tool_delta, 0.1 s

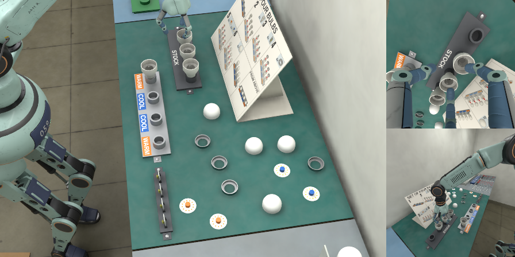R -77 1137 1340, 0 100 -1, 99 0 16, 64, tips 0 -40 146, 35 20 146, -34 20 146. Base. Camera 1265, -2 78 62, 100 2 0

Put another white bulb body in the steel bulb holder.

R519521516499501501501t500500500i500500500m499500500
